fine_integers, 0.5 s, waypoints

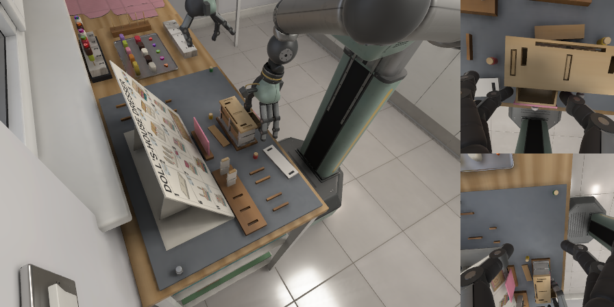R 460 -260 1004, -1 1 -100, -100 -1 1, 69, tips 0 -44 145, 23 102 129, 0 42 146, -23 103 129. L 411 28 882, 22 1 -98, 2 -100 -1, 68, tips 0 42 145, 23 -86 141, 0 -43 147, -23 -87 141. Base. Camera 761 483 1471, -30 -50 -81, -89 46 5
45981,-26048,100369,22292,-22080,-190,6898,0,-4436,14505,2303,10222,12924,0,4232,14622,-2303,10253,12907,41113,2824,88233,-31111,-277,-3450,6766,0,4241,14494,2303,-8603,14080,0,-4294,14659,-2303,-8663,14070,0,0,0

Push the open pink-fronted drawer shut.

45990,-26031,100368,22289,-22078,-184,6933,0,-4463,14518,2303,10229,12917,0,4215,14646,-2303,10260,12899,41112,2820,88234,-31111,-278,-3449,6910,0,4398,14491,2303,-10200,12953,0,-4275,14658,-2303,-10197,12906,6,-6,0
